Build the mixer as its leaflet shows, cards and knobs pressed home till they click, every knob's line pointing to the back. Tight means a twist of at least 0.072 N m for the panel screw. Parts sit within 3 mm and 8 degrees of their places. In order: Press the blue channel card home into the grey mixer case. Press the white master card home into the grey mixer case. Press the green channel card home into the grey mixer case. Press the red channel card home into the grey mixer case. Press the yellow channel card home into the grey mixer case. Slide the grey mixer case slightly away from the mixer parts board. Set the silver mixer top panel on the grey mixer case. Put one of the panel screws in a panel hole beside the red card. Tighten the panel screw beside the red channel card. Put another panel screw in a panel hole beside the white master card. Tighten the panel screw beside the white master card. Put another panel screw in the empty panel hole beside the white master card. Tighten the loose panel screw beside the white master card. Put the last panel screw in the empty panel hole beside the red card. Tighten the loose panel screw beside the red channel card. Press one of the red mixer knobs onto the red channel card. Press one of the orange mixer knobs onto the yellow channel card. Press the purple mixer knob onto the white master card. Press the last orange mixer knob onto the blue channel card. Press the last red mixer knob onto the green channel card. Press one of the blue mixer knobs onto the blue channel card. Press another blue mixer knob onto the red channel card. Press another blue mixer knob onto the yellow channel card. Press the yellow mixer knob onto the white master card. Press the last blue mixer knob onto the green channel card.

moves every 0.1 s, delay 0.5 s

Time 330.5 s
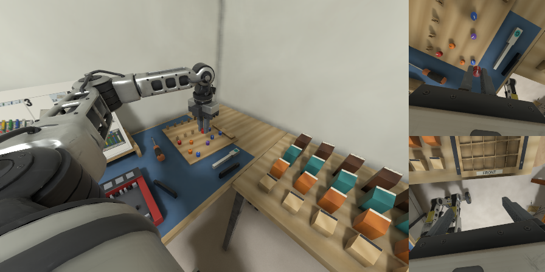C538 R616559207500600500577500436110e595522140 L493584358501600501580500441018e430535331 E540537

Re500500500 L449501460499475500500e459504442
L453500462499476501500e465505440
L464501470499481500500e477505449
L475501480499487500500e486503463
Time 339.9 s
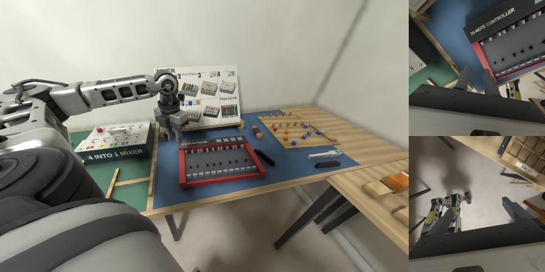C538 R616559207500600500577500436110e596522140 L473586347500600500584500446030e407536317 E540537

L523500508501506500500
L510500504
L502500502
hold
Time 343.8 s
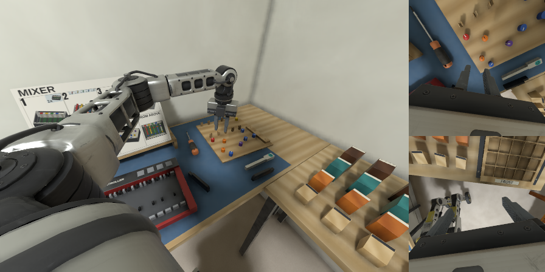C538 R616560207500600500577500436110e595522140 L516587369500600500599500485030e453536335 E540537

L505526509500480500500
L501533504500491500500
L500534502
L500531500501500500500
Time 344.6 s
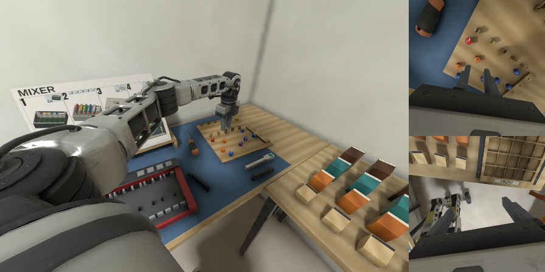C538 R616560207500600500577500436110e595522140 L523597381500600499570500571030e467540334 E540537

hold
hold
L500500499
hold
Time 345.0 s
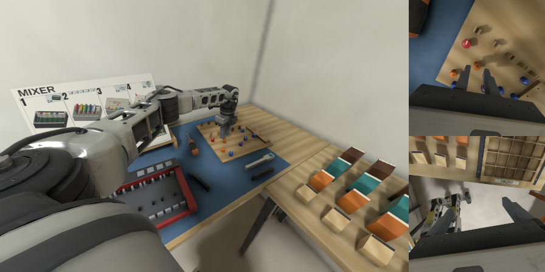C538 R616559207500600500577500436110e595522140 L522607381500600500570500571030e468545334 E540537

hold
L499500500
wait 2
Re502508502 L501507500500507500500
L501515500500512500500
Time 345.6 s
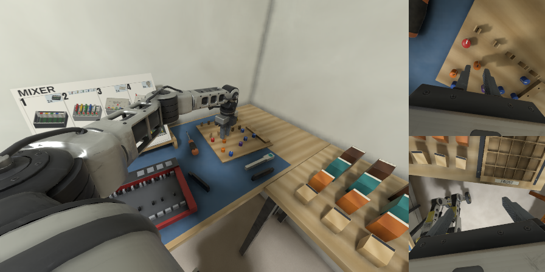C538 R616560207500600500577500436110e595522140 L522607381500600500570500571030e468545334 E540537

L501519500500510500500
L501515501500504500500
L500510500
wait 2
L500500500500500500470
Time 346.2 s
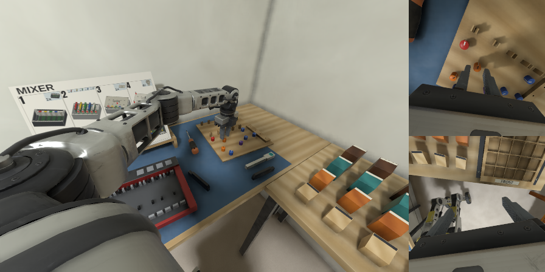C538 R616558207500600500577500436110e596522140 L522608381500600500576500565030e468545334 E540537

hold
hold
hold
hold
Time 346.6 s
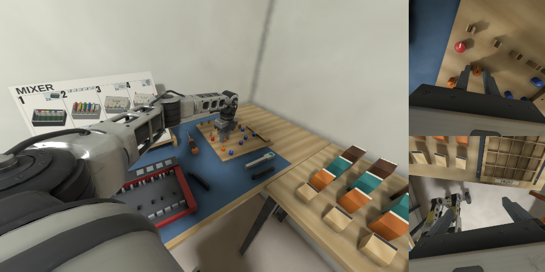C538 R616558207500600500577500436110e596522140 L523613381500600500579500562030e469548333 E540537

hold
L500488500
L500475500500502500500
L500460500500512500500
L499451499500523500500
L494446493500529500500
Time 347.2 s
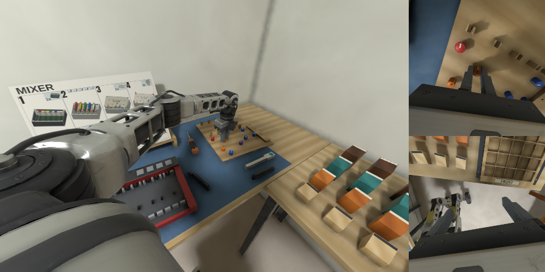C538 R616558207500600500577500436110e596522140 L523613381500600500579500562018e469548333 E540537

L486449485500528500500
L474467473499518500500
L465487463499507500500
L459498456
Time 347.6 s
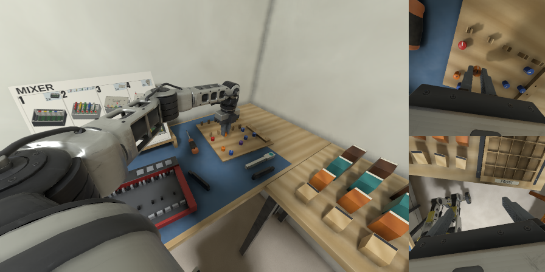C538 R616558207500600500577500436110e596522140 L523598381500600500588499547018e467541335 E540537

L455501452499500501500
L453501449
L452501448
L452501449
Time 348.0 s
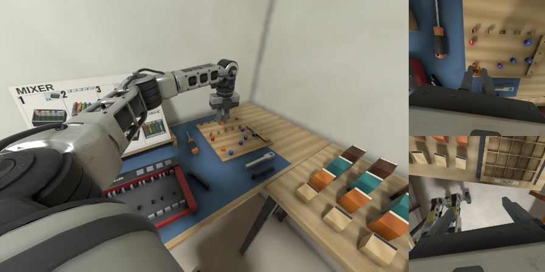C538 R616558207500600500577500436110e596522140 L515583373501600501598499522018e456535336 E540537

L452502450
L449502453
L444501458
L441500467
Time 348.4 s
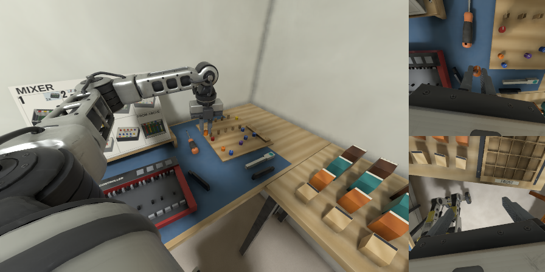C538 R616558207500600500577500436110e596522140 L493583349500600501598500521018e425536328 E540537

L440501476e454501437
L449501485e466504444
L463501491e480503459
L479500497e490500477
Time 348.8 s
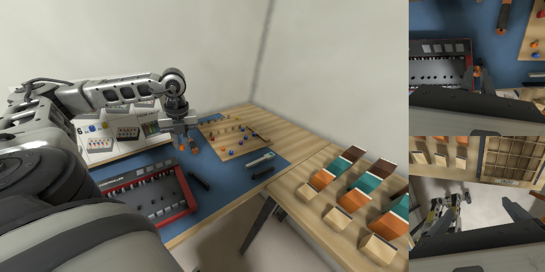C538 R616558207500600500577500436110e596522140 L475583332500600501598500521018e408536317 E540537

hold
L498500500
L500500500
hold
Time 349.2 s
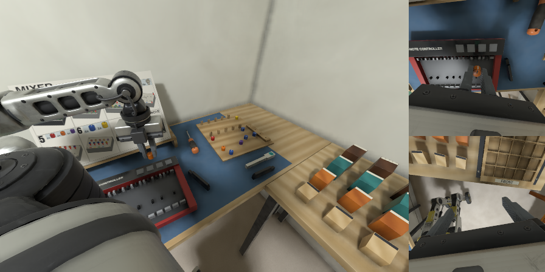C538 R616557207500600500577500436110e596523140 L452582323500600500598500521018e389536292 E540537

B495500503
B485500512
B471499523
B458499533
L498500499 B448498541
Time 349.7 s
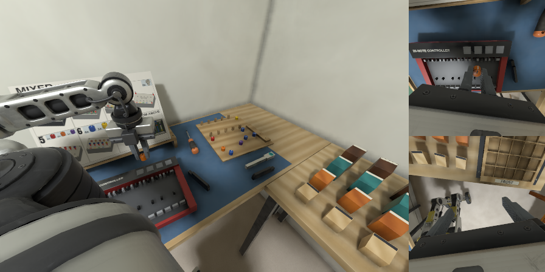C538 R616558207500600500577500436110e596523140 L448583322500600500598500521018e386536286 E540537

R499500500 B441498546
R500500501 B438497549
B439497549
B444497546
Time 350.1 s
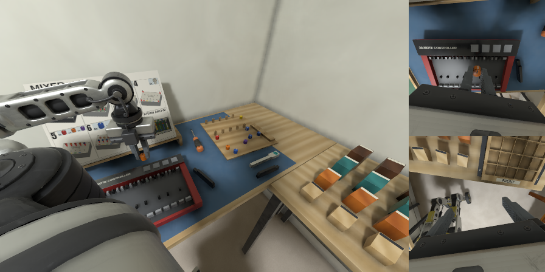C538 R616558207500600500577500436110e595522140 L448583322499600500598501521018e386536286 E540537

B451498539
L501500500 B462499530
R501500500 B475500520
B490500509
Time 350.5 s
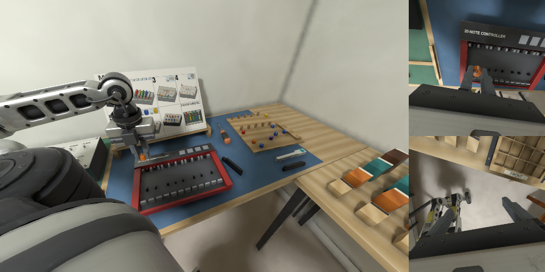C538 R616558207500600500577500436110e596523140 L448583322500600500598500521018e383536282 E540537

R501501500 L502500502
hold
hold
hold
